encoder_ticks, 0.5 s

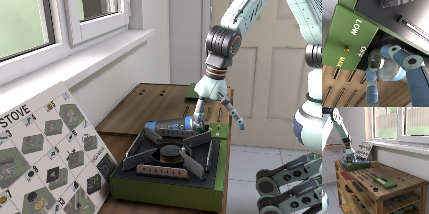R joints -48 24 99 -25 44 64, 374 367 98, 20 0 -98, 98 -1 20, 90, tips 0 -112 126, 23 5 150, -23 5 150. Torso joints 167. Base. Camera 292 1243 497, 22 -90 -37, -97 -22 -3
1506,2322,3176,1768,2548,2780,90,0,-112,126,23,5,150,-23,5,150,167,0,0,2048

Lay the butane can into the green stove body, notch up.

1522,2322,3125,1862,2620,2689,75,0,-112,126,3,2,143,-3,2,143,167,0,0,2048
